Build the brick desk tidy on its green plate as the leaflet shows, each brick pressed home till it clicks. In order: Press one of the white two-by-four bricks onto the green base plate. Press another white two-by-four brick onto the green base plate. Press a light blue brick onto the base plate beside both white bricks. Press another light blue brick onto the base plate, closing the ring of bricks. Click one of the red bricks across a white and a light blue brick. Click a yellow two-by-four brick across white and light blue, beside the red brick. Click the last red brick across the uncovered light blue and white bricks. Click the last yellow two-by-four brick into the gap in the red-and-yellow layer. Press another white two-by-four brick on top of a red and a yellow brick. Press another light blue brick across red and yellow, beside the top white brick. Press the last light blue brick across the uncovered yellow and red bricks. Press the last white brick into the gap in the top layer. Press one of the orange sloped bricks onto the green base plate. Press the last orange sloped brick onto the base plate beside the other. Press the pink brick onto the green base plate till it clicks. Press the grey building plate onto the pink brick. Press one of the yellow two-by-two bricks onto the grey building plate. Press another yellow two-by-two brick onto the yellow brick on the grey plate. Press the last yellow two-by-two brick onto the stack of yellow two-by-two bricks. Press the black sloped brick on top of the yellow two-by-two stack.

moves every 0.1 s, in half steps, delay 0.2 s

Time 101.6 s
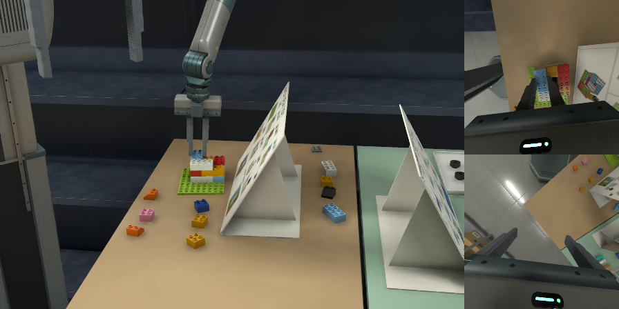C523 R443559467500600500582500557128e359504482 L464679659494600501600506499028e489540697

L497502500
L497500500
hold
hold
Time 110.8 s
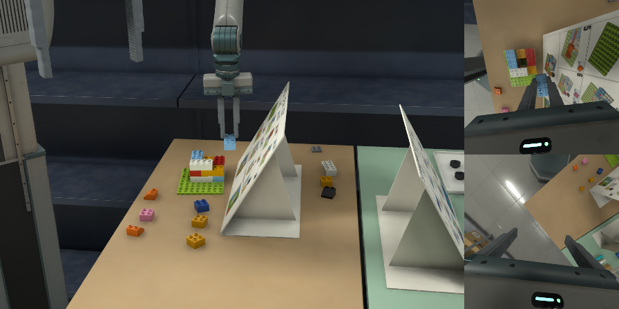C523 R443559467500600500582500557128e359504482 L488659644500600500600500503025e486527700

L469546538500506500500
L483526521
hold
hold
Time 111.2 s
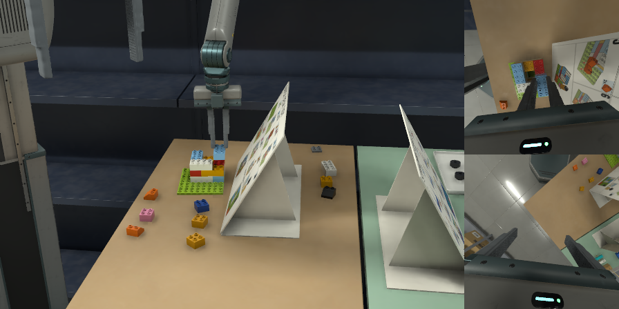C523 R443559468500600500582500557128e359504482 L480671654500600500600500498025e487531699

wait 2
L494510499
L494522499
L494528499
L494526499
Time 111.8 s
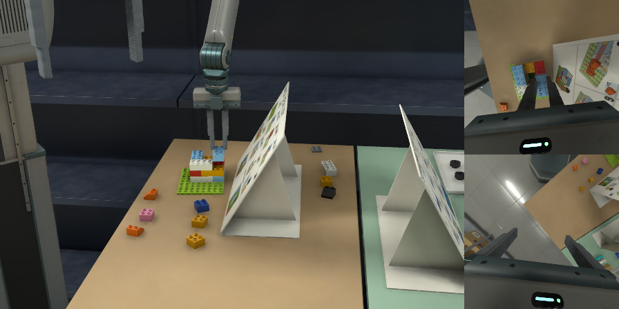C523 R443559468500600500582500557128e359504482 L480672655500600500600500498025e488532699

L496522501
L494520502
L493534501503500500500
L492546499506500501500
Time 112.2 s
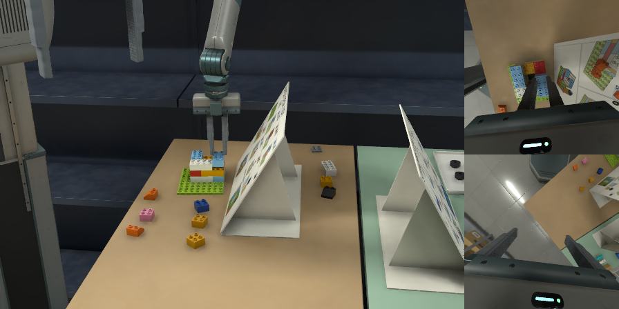C523 R443559468500600500582500557128e359504482 L480677655500600500600500498025e489536697

L492546499
L492538499507500502500
L494522499501500502500
L496504501497500503500
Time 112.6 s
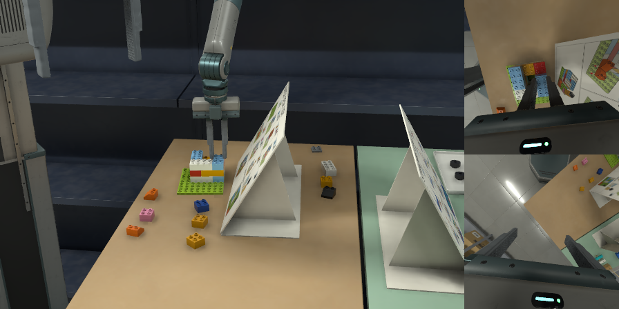C523 R442559467500600500582500557128e359504482 L479679655501600502600499498025e490539696

L497500500
L497500500496500501500
hold
hold
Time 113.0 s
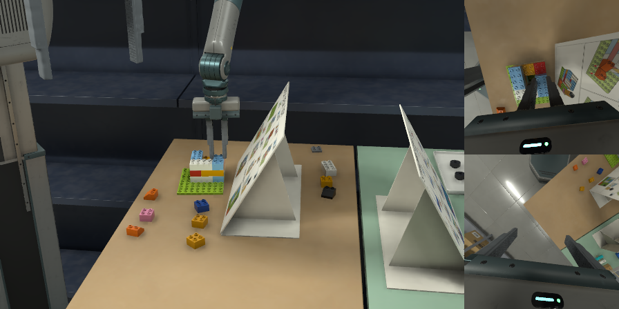C523 R443560468500600500582500557128e360504483 L479679655500600501600500498025e489539697

hold
L497500500
L497500500500500500510
L497498500500500500506
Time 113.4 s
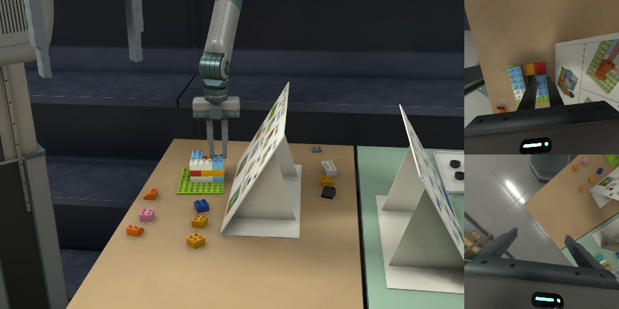C523 R443559467500600500582500557128e359504483 L479679655500600500600500498025e489538697

hold
L497496500
hold
L497492500
L497488500
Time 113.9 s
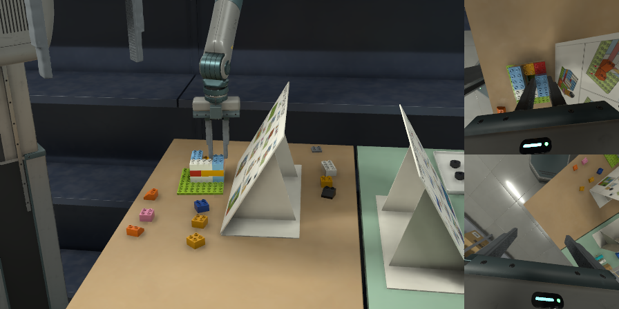C523 R443559468500600500582500557128e359504483 L479679655500600500600500498031e489538697

L498474501
L501456502
L516428500
L534402498e470420527
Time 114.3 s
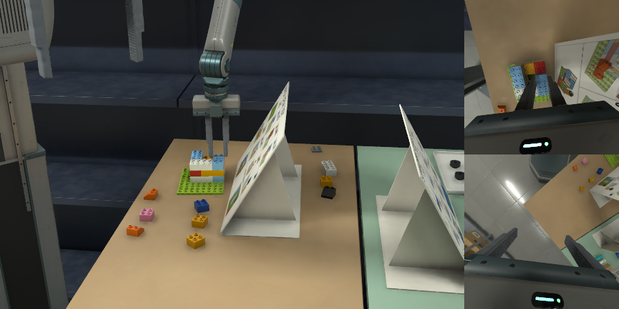C523 R443559467500600500582500557128e359504482 L480677655500600500600500498031e489537697

L555386495500498500500
L568378492
L574376490498496501500
L577376487
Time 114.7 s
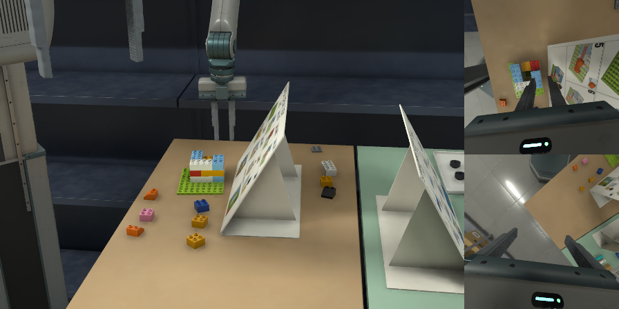C523 R443559468500600500582500557128e359504482 L486663654500600501600500498031e485526700

L578376486
L578376486500498500500e466438512
L578376489500496500500
L579376490
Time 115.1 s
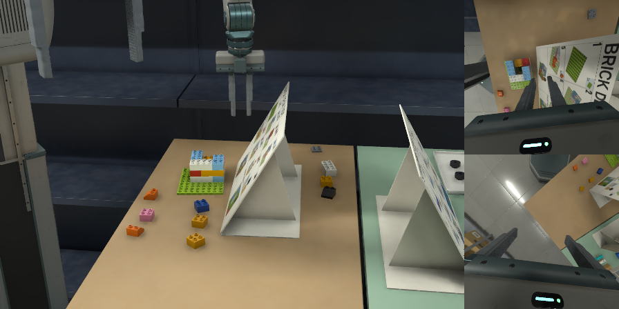C523 R443559467500600500582500557128e359504482 L498644652500600500600500500031e480512703

L586382498
L593392504500496500500
L608414513
L620442522499496498500
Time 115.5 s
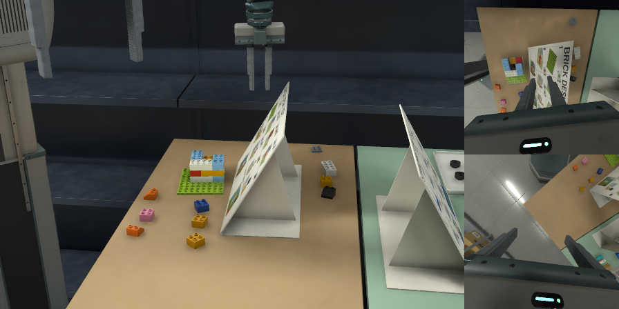C523 R443559468500600500582500557128e359504482 L511625651500600500600500502031e474503705

L626484529
L624522533499496498500
L616560533
L603586530502496499500
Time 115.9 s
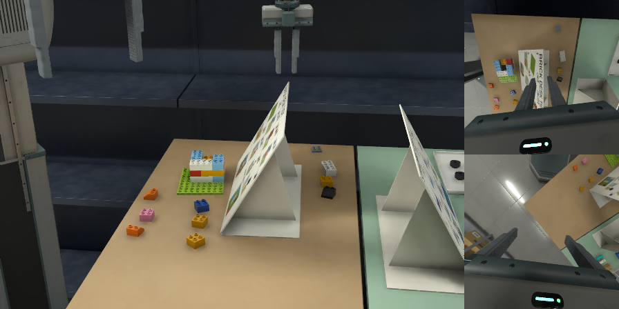C523 R443559467500600500582500557128e359504482 L530617653500600500600500503031e475505705

L587608525502496499500
L573622521
L561630515500496497500
L553636511
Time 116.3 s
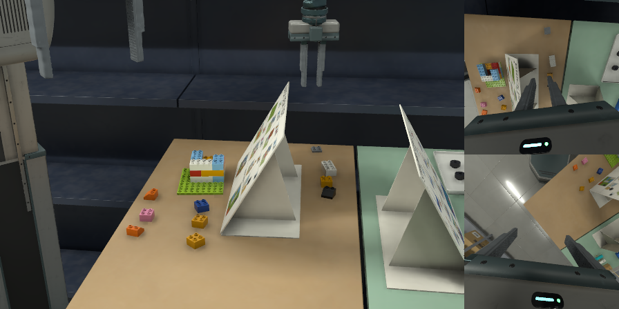C523 R443559468500600500582500557128e359504482 L547630657499600499600501505031e484519700

L543640506502496496500
L537644504
L528646500503496497500
L523646497
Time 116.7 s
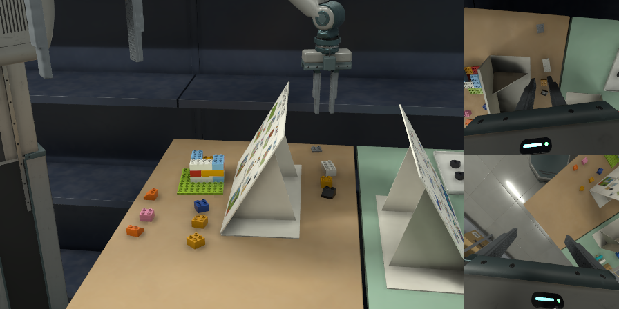C523 R443559467500600500582500557128e359504482 L556651659499600499600501507031e491535694

L516642495
L512634493500498497500
L506612495500498497500
L502588496
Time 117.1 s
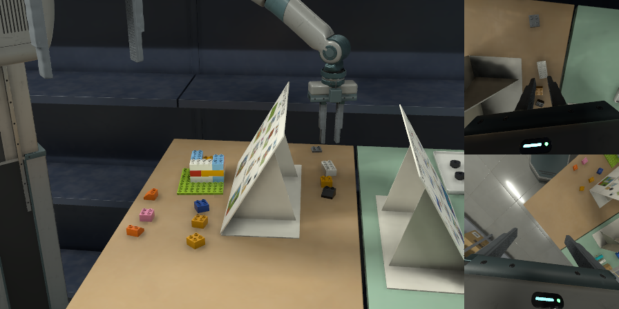C523 R443559467500600500582500557128e359504482 L560670658499600499600501509031e495554686

L499560498
L497542500
L497530500
L497522500
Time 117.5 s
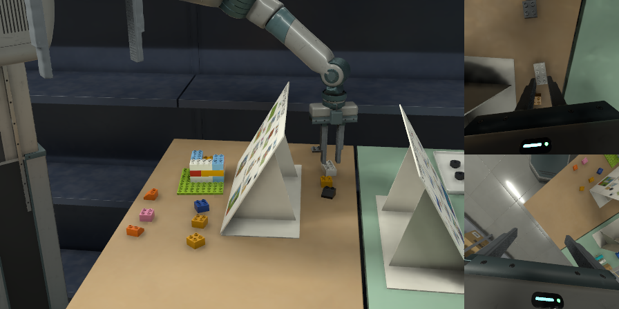C523 R443559467500600500582500557128e359504482 L561687657499600499600501510031e495568680

L497514500
hold
hold
L496502501
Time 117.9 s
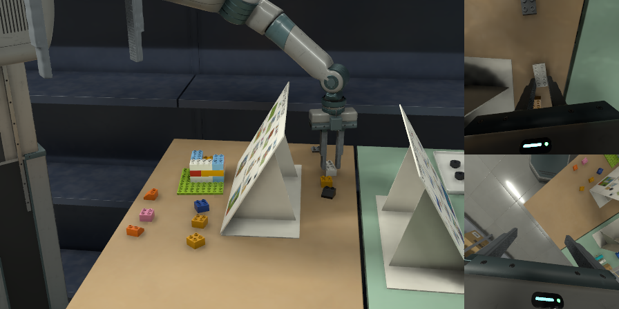C523 R443559467500600500582500557128e359504482 L561690657500600499600500510031e495572677

hold
hold
L496502501502500499469
hold
hold
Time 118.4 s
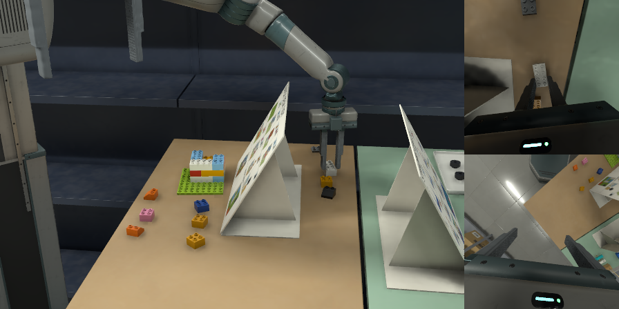C523 R443559467500600500582500557128e359504482 L561690657500600499600500510031e495572677

hold
L496500501
L494480502500506500500
L493454503500514500500
L491414508500524500500
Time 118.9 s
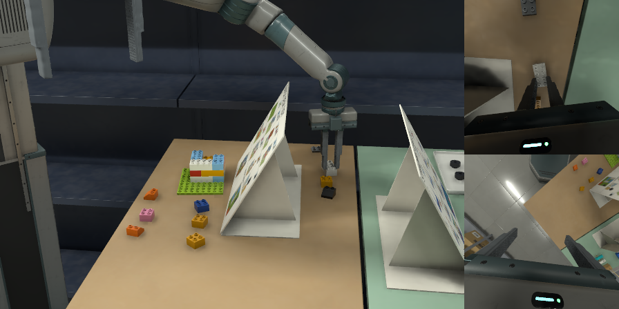C523 R443559467500600500582500557128e359504482 L561690657500600500600500510025e495572678

L489380509500532500500
L483360511498538501500
L479350509498540501500
L474348506498542501500
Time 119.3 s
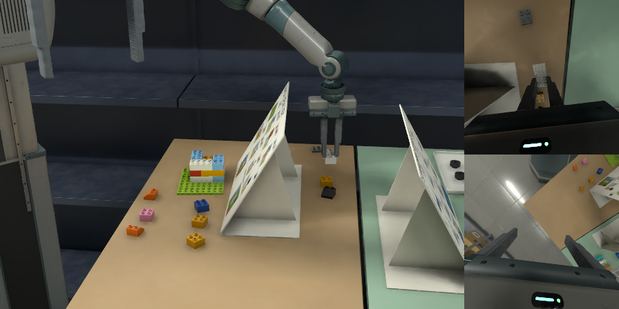C523 R443559468500600500582500557128e359504482 L560678658501600500600499497025e495562683

L470350501500542503500
L462350497500542503500
L457352494500542503500e467398539
L446354490500542500500e463402540
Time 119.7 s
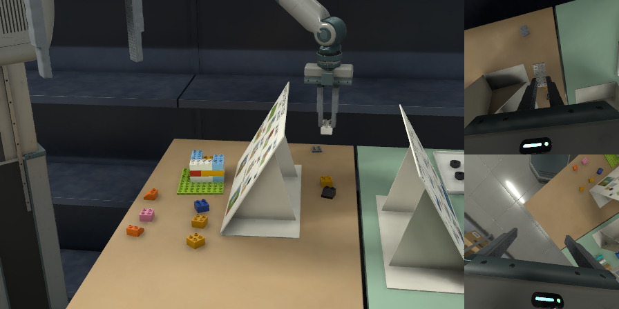C523 R443559468500600500582500557128e359504482 L557656659501600500597499475025e493543691

L438360483498542501500
L423370477498542501500
L411382472500542503500
L393402466500544503500
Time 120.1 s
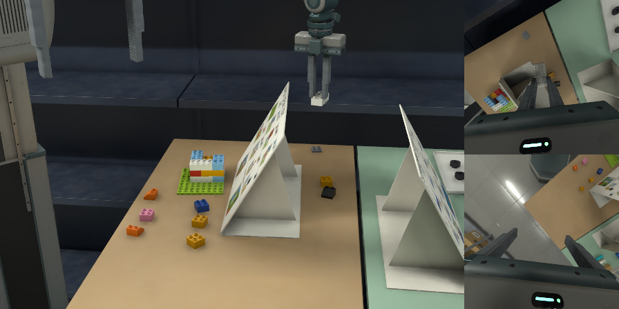C523 R443559467500600500582500557128e359504482 L549633657501600500589499454025e487525698

L379424461500544503500
L368458460498544501500
L360492463498542501500
L358526473498542501500
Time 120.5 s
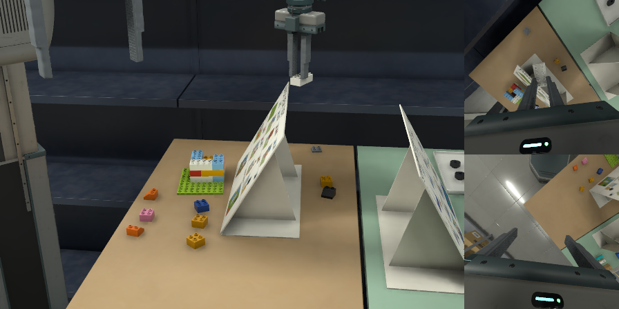C523 R443559467500600500582500557128e359504482 L534619653501600500576500435025e479511703

L362552485500542503500
L369572497500542503500
L376586505500542503500
L385596513498542501500
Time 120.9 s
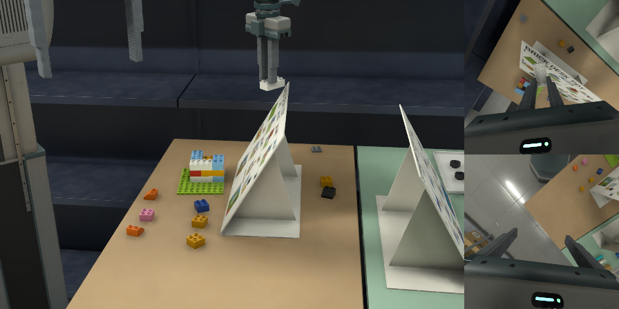C523 R443559467500600500582500557128e359504482 L513623649501600500559500419025e474504706

L391602521498542501500
L396606527500542500500
L403608532500542500500
L408612535500542500500
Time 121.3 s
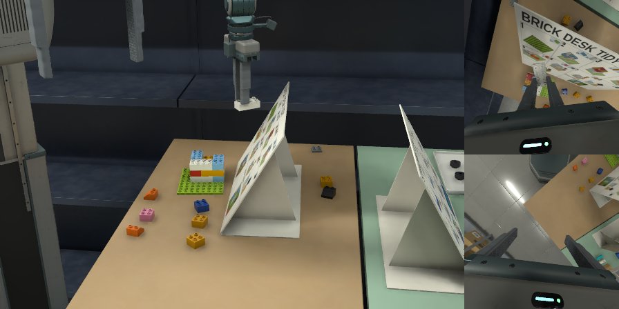C523 R443559468500600500582500557128e359504483 L495638651500600500539500408025e475506705

L413614539500542500500
L419614540500542500500
L426608539500540500500
L441592532500532500500
